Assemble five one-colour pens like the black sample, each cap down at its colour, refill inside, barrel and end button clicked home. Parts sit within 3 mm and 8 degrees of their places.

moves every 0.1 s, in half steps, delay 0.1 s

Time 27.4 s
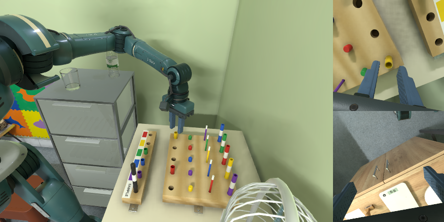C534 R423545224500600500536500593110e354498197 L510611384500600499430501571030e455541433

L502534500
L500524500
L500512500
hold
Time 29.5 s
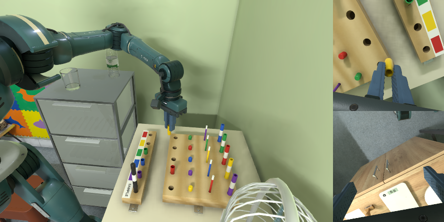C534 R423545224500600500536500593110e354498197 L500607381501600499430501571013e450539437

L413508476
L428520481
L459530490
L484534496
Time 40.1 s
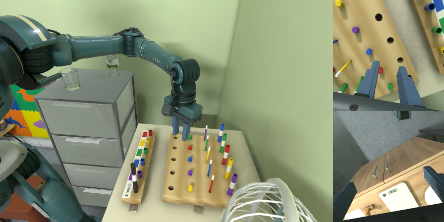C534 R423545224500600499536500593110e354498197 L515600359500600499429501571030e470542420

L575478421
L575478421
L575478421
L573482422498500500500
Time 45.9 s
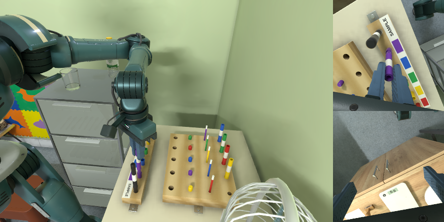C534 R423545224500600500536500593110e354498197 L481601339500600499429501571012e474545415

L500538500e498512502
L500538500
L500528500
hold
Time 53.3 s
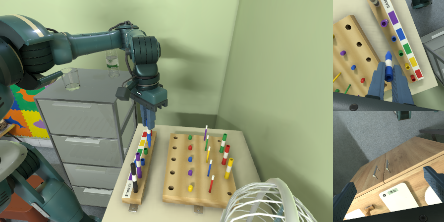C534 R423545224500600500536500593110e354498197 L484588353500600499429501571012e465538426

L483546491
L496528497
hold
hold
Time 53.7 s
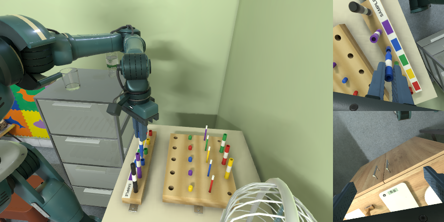C534 R423545224500600500536500593110e354498197 L482594352500600499429501571012e465540426

hold
L502508502
L502518502
L502528502
L502532502
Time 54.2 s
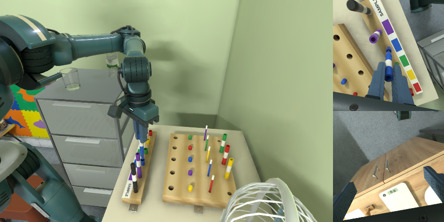C534 R423545224500600500536500593110e354498197 L483597352500600499429501571012e464541426

L500536500
L500536500
L500538500
L500538500
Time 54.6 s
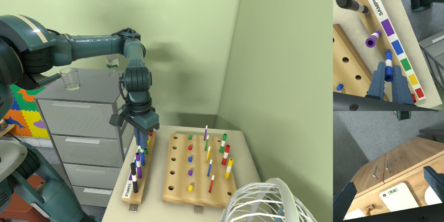C534 R422545224500600500536500593110e354497197 L483602352500600499429501571012e465542426

L500542500
L500530502
L500526502
hold
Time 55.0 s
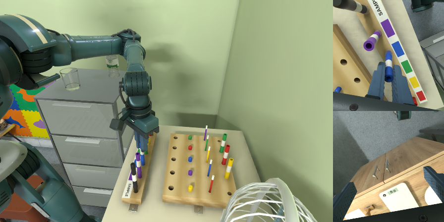C534 R422545224500600500536500593110e354498197 L482605352500600499429501571012e465543425

hold
hold
L500514502
L500504502500500500516
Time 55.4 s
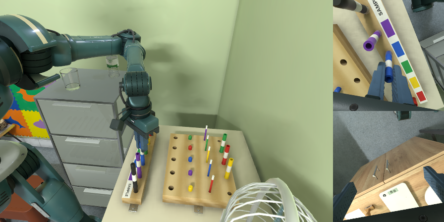C534 R422545224500600500536500593110e354498197 L482605352500600499429501571012e465543425

L500502502
hold
hold
hold
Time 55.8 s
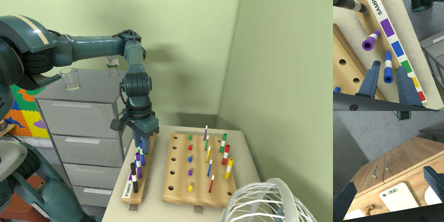C534 R423545224500600500536500593110e354498197 L482605352500600499429501571028e464543426

hold
L502472500
L504444501
L518434503
L539444508
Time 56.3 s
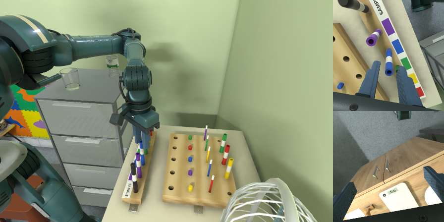C534 R423545224500600499536500593110e354497197 L483599352500600499429501571028e464542426

L569466515e509484491
L590488520
L602498522
L604500522
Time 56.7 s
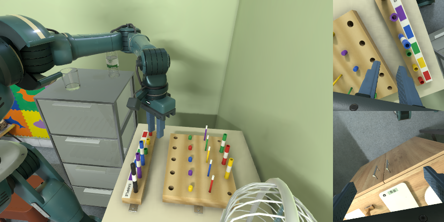C534 R423545224500600500536500593110e354498197 L499592356500600499429501571028e467539424

L604500522
L604500520
L604500520
L604500522
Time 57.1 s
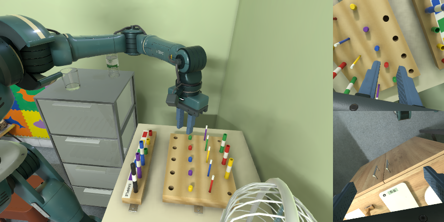C534 R423545224500600500536500593110e354498197 L521591360500600499429501571028e473540417

L604498522
L602500520
L590510518
L574522516
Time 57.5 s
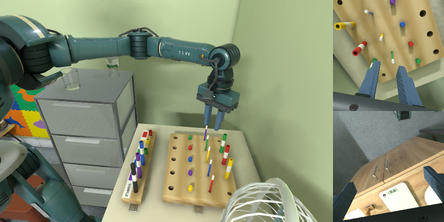C534 R423545224500600499536500593110e354498197 L542591365500600499429501571028e480540405

L547532509
L520536503
L504526501
hold
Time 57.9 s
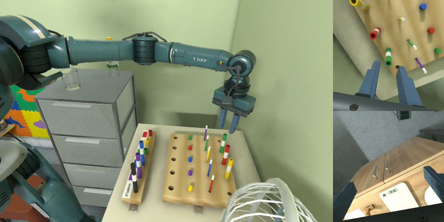C534 R423545224500600500536500593110e354498197 L550598367500600499429501571028e483542400

hold
hold
L500516500
L502532500
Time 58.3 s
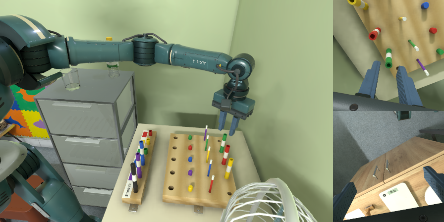C534 R423545224500600500536500593110e354498197 L550599367501600499429501571028e482543400

L502540500
L500536500500500500494
L500528500
L500516500
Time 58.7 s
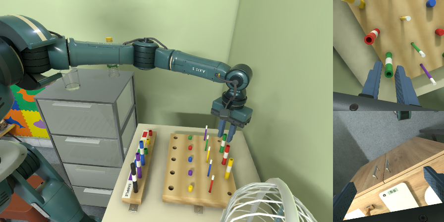C534 R423545224500600500536500593110e354498197 L550607367500600499429501571022e483546399

L500508500
hold
hold
L500500500500500500478
hold
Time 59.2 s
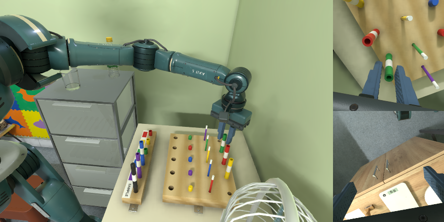C534 R423545224500600500536500593110e354498197 L550608367500600499429501571022e483546399

hold
hold
hold
hold
L500472500
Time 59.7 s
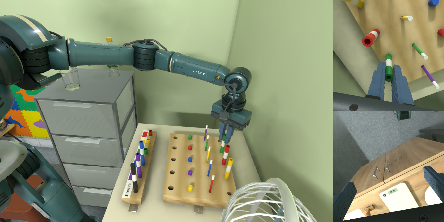C534 R423545224500600500536500593110e354498197 L550608367500600499429501571012e483546399

L500440500
L500412500
L496404501e499456508
L480408501
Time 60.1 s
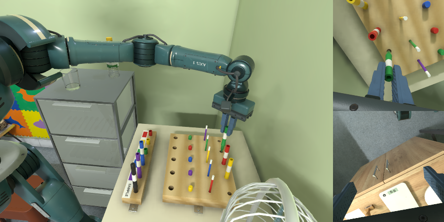C534 R423545224500600500536500593110e354498197 L551594367501600499429501571012e483539400

L460422500
L434452498
L412482496
L397500498
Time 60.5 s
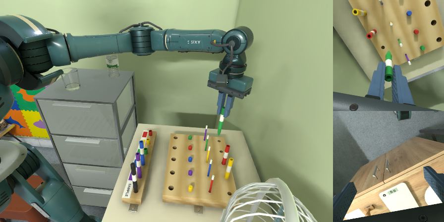C534 R423545224500600500536500593110e354498197 L540580366501600499429501571012e477536411

L393508498
L393510496
L393510496
L393510496
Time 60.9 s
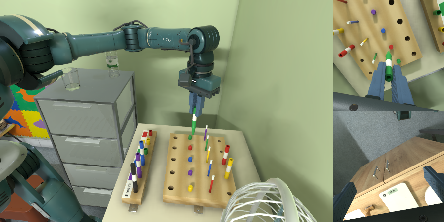C534 R423545224500600500536500593110e354498197 L518581366501600499429501571012e467537424

L393510496
L393512496
L398516494
L412532494
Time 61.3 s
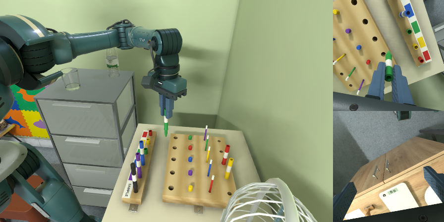C534 R423545224500600500536500593110e354498197 L495583365501600499429501571012e458537432

L432546496
L462550498
L486542500
L498524500
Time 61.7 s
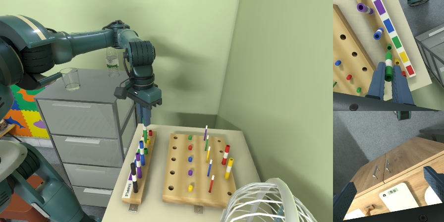C534 R423545224500600500536500593110e354498197 L483592364500600499429501571012e454538434

L500508500
hold
hold
L502508502
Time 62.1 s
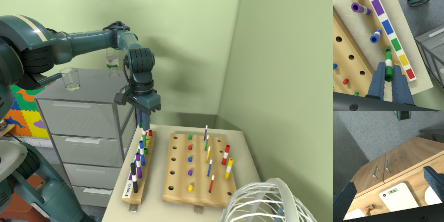C534 R423545224500600500536500593110e354498197 L483594364500600499429501571012e454538434

L504518503
L502526502
L500532500
L500536500
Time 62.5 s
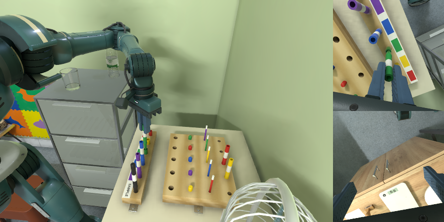C534 R423545224500600500536500593110e354498197 L484599365500600499429501571012e454539434

L500536498
L500536500
L500536500
L500532500
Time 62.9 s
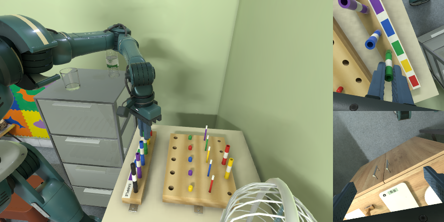C534 R422545224500600500536500593110e354497197 L484604365500600499429501571012e454540434

L500528500
hold
hold
hold
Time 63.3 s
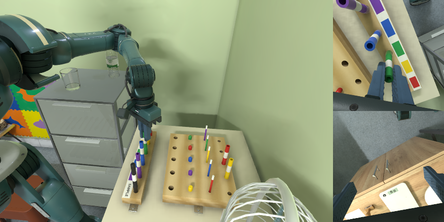C534 R422545224500600500536500593110e354498197 L484605364501600499429501571012e455541434

L500514502
L500506502500502502516
L500504502
L498502500500500500500
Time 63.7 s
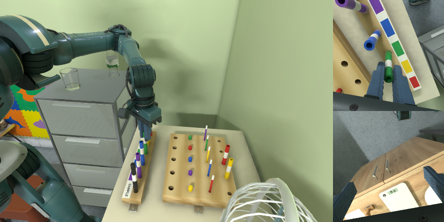C534 R423545224500600500536500593110e354498197 L484606365500600499430500571023e455541434

hold
hold
hold
hold
L502472500
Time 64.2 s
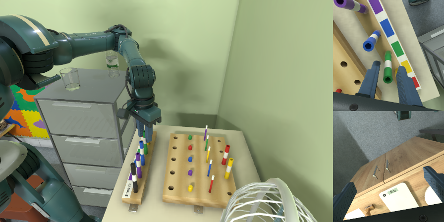C534 R423545224500600499536500593110e354498197 L484605365500600499430501571028e454541434

L504444499
L517434493e511484496
L537444485e526486486
L565466474500500500500
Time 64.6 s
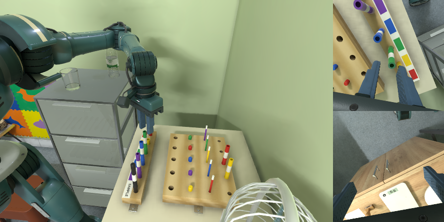C534 R423545224500600500536500593110e354497197 L487593363500600499430501571028e457538432

L586488467
L597498460
L599500461
L599498461
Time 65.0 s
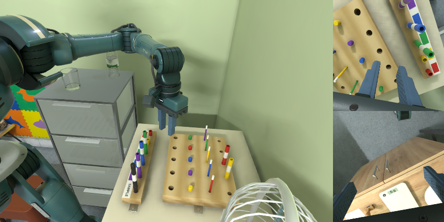C534 R423545224500600499536500593110e354498197 L504592356500600499429501571028e466539424

L599498461
L599500461
L601500461e546492424
L601500461e543494416
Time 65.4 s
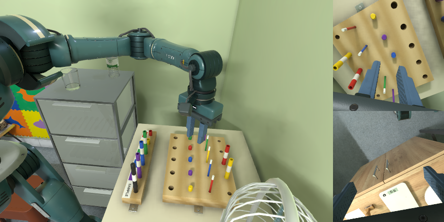C534 R423545224500600499536501593110e354498197 L528591347499600499429500571028e480539406

L599500461e538494411
L586512467e529502415
L571522473
L543532484
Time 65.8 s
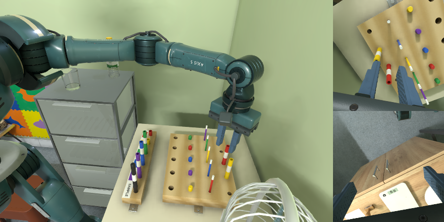C534 R423545224500600500536500593110e354498197 L546593340500600499429500571028e487539387

L519536495
L506526501
hold
L500502500
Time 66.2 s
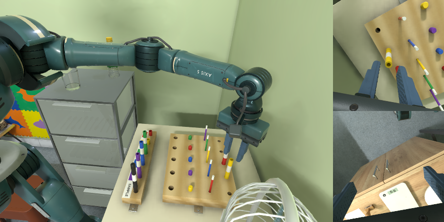C534 R423545224500600500536500593110e354498197 L548598339500600499430501571028e488541384

hold
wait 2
L500516500
L500532500
L500540500
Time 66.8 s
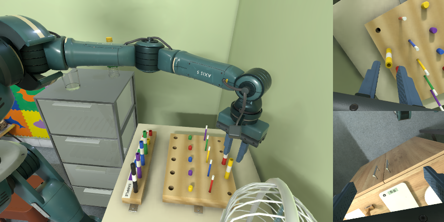C534 R423545224500600500536500593110e354498197 L548600339500600499429501571028e487543384

L500538500500500500494
L500528500
L500518500
hold
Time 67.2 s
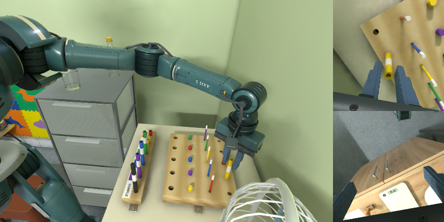C534 R423545224500600500536500593110e354498197 L548607339500600499429501571022e487546384

hold
L500500500498500500478
hold
hold
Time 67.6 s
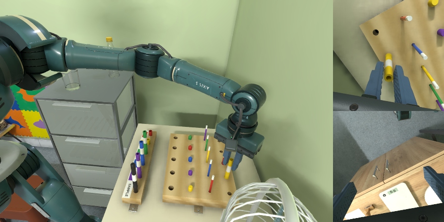C534 R423545224500600500536500593110e354498197 L548608339500600499429501571013e487546384

hold
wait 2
L500468500
L500436500
L500406500
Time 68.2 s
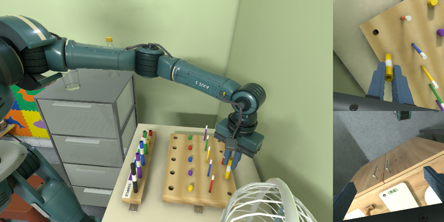C534 R423545224500600500536500593110e354498197 L548604339500600498429501571012e487543385

L495398503
L480398513
L460410524
L435442539
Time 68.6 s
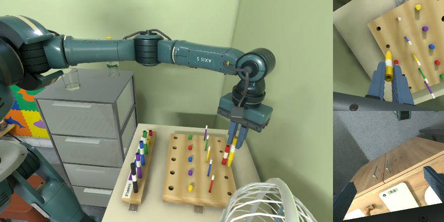C534 R423545224500600500536500593110e354498197 L545583341501600498430502571012e486534391

L417476550
L408502557502500502500
L404516558
L404520556
